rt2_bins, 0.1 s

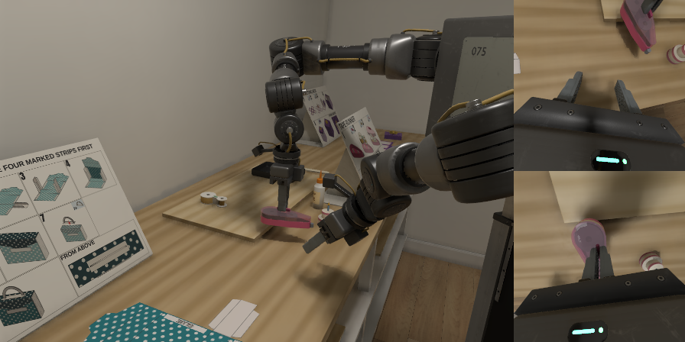R 428 -311 89, 1 0 -100, -63 -78 0, 5. L 423 -115 81, 26 -60 -76, -92 -40 0, 60. Base. Camera 825 586 491, -32 -90 -30, -94 33 4

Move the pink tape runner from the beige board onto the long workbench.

0 134 143 128 129 128 102 255 128 128 128 128 128 128 116 128 128 128
